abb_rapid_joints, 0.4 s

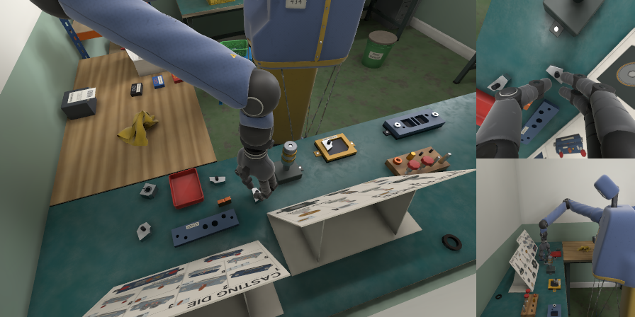R joints 106 39 -119 117 -68 3 113, 668 -202 70, 0 0 -100, 62 79 0, 14, tips 0 -19 176, 15 18 178, -15 18 178. Torso joints 697. Base. Camera 1044 -218 721, -60 -5 -80, -1 100 -5
MoveAbsJ [106.0,39.3,-118.9,116.8,-68.2,2.6,113.0], vmax, fine, tool0;
g_MoveTo 14.2;
Set_thumb [0.0,-18.8,176.4];
Set_index [15.2,18.1,177.7];
Set_middle [-15.2,17.7,177.8];
Set_torso [696.6];
Set_base [0.0,0.0,0.0];

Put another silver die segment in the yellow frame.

MoveAbsJ [104.8,39.7,-118.2,116.9,-68.3,1.6,112.9], vmax, fine, tool0;
g_MoveTo 13.9;
Set_index [15.2,18.2,177.8];
Set_middle [-15.2,17.8,177.7];
